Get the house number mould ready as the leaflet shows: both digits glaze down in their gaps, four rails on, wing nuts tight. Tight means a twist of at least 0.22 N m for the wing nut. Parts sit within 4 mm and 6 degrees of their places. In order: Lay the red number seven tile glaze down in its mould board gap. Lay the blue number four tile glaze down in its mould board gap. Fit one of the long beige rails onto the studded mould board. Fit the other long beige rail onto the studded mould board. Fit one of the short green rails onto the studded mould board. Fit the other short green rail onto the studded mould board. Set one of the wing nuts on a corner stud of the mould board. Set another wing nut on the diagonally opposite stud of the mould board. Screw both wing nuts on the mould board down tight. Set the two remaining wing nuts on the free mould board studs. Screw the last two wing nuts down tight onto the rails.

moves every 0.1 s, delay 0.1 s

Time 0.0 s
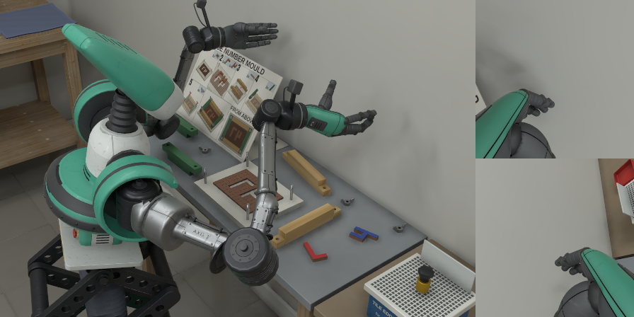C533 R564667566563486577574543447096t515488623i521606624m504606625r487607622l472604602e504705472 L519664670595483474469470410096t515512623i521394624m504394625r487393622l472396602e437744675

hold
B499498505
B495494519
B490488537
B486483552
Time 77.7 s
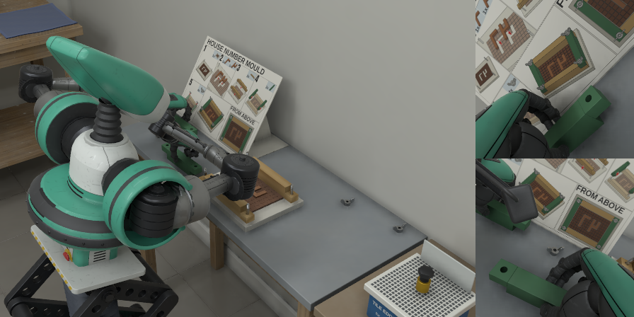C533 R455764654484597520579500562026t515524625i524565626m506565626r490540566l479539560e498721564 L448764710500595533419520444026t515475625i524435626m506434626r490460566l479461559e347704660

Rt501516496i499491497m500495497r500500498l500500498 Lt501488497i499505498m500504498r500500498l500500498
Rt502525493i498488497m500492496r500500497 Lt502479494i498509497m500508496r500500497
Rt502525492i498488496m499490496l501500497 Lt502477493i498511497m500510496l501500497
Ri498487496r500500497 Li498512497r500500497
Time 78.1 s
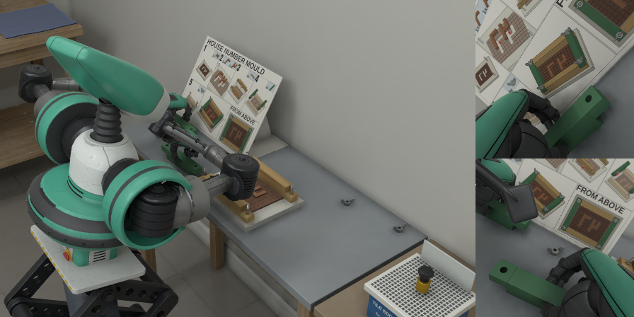C533 R455764654484597520579500562023t515527624i524564626m507564625r490540564l479539557e498721564 L448765710500595532419519444023t515473624i523435625m506434625r490460563l479461557e347704660

Rr500500497l501501497 Lm500510496r500500497l501499497
Rr500500497
Rr500500497l500500498 Lr500500497l500500498
R500498500r500500497l500500498 Ll500500498
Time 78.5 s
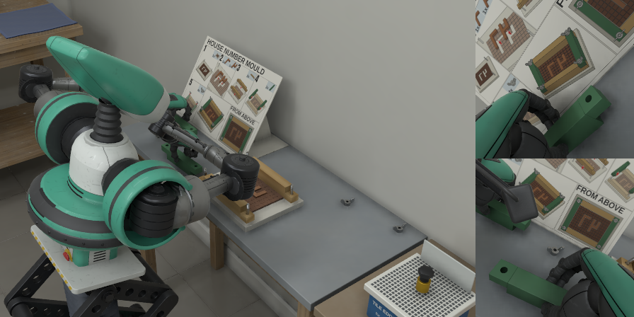C533 R455764654484597520579500562022t515527624i524564626m506565625r490540560l479540554e498721564 L448765710500595532419520444023t515473624i523435625m507435625r491460560l479460554e347704660

R501487499 Lr500499497l500500498
R502474498500499500500e505485500
R506466495500496500500m500489496r500501498l500501498e512476496
R510463491500491500500e518478488 Lr499499498l500499499
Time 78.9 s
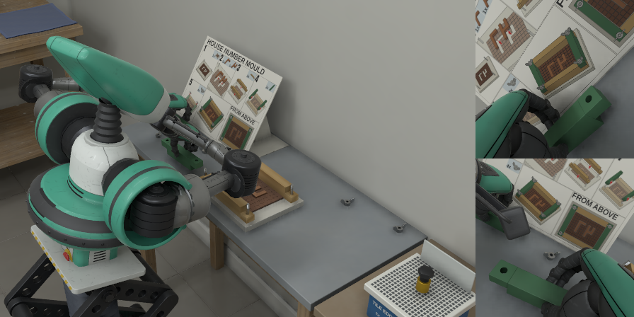C533 R456755653484597520577500564022t515527624i524564626m506565625r490540558l479540553e501715563 L448765710500595532419520444023t515473624i523435625m507435625r491459558l479460552e347704660

R515465486500486500500e523485479
R520470482500483500500t503523493r499501499l500501499e526490473
R524477479500481500500e528494467
R527480477500481500500 Lr500499499l500499499
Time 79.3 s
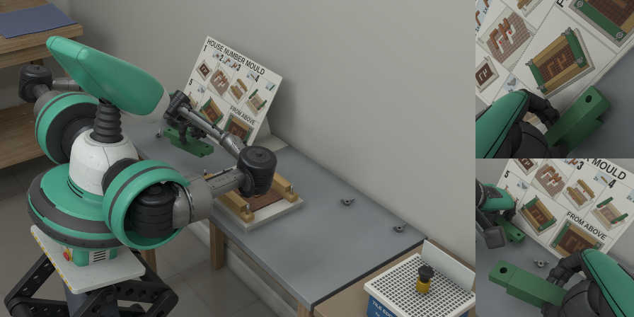C533 R464742646480597516560500580022t515527624i524564626m506564625r490541556l478541551e512710552 L448765710500595532419520444023t515473624i523435625m507435625r490458556l478459552e347704660

R530483475500481500500r500502499
R532486472500481500500
R534489470500481500500
R535492469499481500500
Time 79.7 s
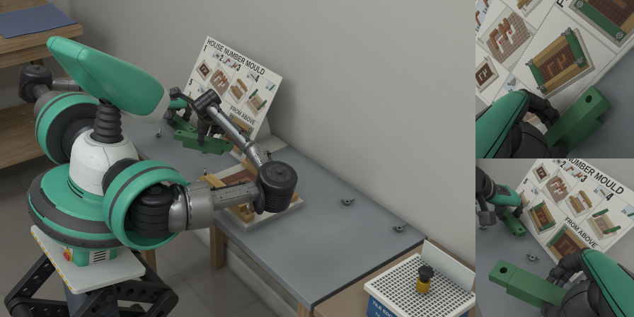C533 R477736634476597510535499594022t515527624i524564626m506564625r490543556l478542551e521711533 L448764710500595532419520444023t515473624i523435625m507435625r490457556l478458551e347704660

R536495468499481500500
R536497468500481500500e508504460
R536499468500481500500e506504462
R537501468500481500500e503506467
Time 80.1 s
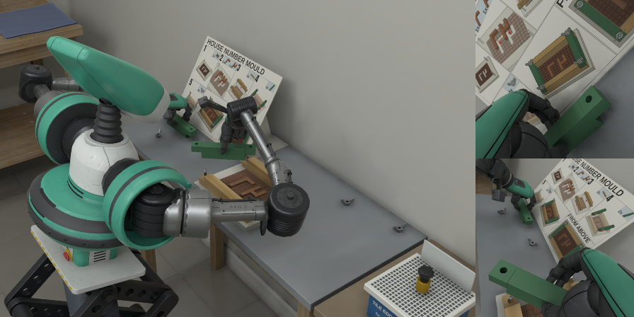C533 R493735619475597502507499600022t515527624i524564626m506564625r490543556l478542551e525713516 L448765710501595532419520444023t515473624i523435625m507435625r490457556l478458551e347704660

R536504468499481500500e500507473
R534505470499481500500t504524493e499506479
R532507472500481500500e499506484
R530509474500480500500
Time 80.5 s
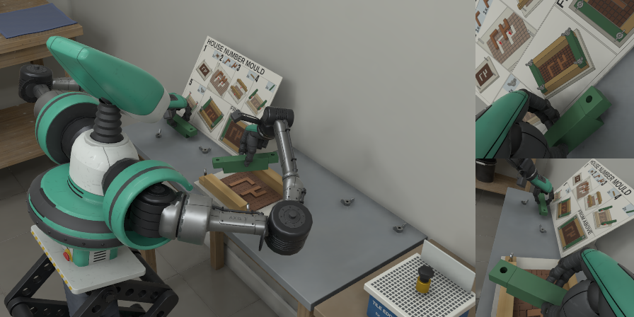C533 R507737606475597495479500598022t515527625i524564626m506564625r490543556l478542551e525717505 L448765710500595532419520444023t515473624i523435625m507435625r490457556l478458551e347704660

R527510476500480499500
R524511479499481499500
R520512482499481499500
R515514486500482500500
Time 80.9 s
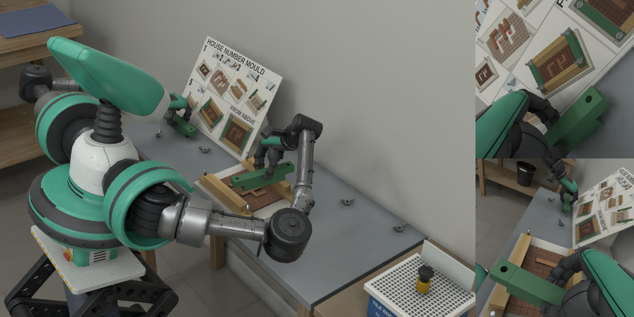C533 R518742596478597488452500588022t516527625i524564626m506564625r490543556l478542551e524719504 L448764710500595532419519444023t515473624i523435625m507435625r490457556l478458551e347704660

R511515490500489500500
R507514493
R503508496499499499500
hold
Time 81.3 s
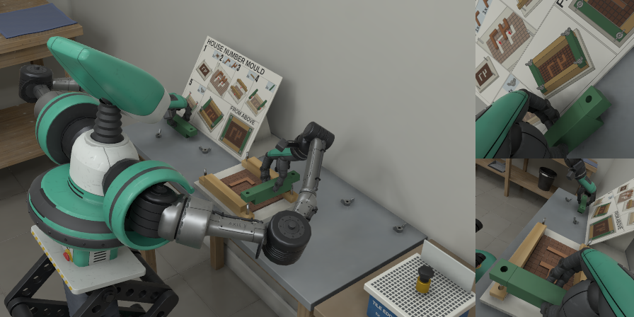C533 R522748593480597485443500582022t516527625i524564626m506564625r490543556l478542551e524721504 L448764710500595532419519444023t515473624i523435625m507435625r490457556l478458551e347704660

hold
R500500500
hold
R499503501500499501500
R499506501
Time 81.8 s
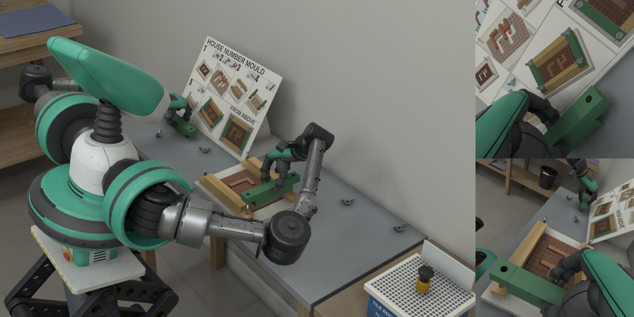C533 R522748593480597485443501582022t516527625i524564626m506564625r490543556l478542551e524721505 L448764710500595532419519444023t515473624i523435625m507435625r490457556l478458551e347704660

R499507501500499501500
R500507500
R500507500
R500506500
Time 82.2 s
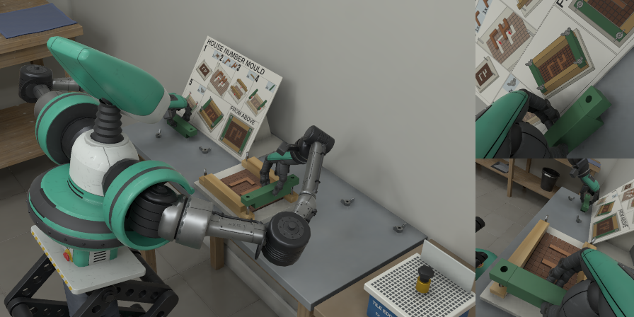C533 R521751593479597485442500581022t516527625i524564626m506564625r490543556l478542551e524723505 L448765710500595532419519444023t515473624i523435625m507435625r490457556l478458551e347704660

hold
hold
hold
R500502499
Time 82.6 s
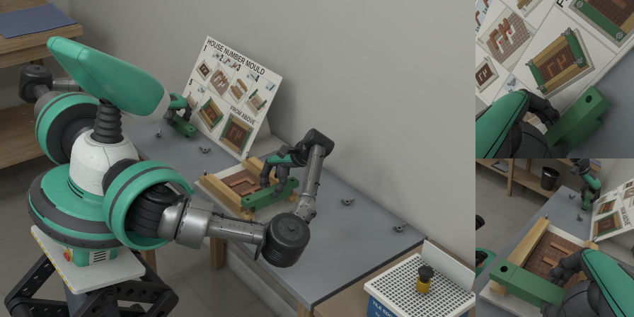C533 R522753593479597485442500582022t516527625i524564626m506564625r490543556l478542551e524723505 L448765710500595532419519444023t515473624i523435625m507435625r490457556l478458551e347704660

R500505499
R500507499
R499506500e500499499
R499503500 Lt503478493i499511497m498510497
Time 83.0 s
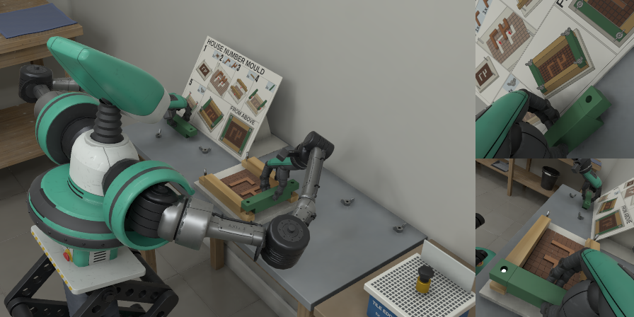C533 R521756593479597485442500581022t516527625i524564626m506564625r490543556l478542551e523724505 L448764710500595532419519444023t515473624i523435625m507435625r490457556l478458551e347704660

R500500500
hold
hold
R500505500
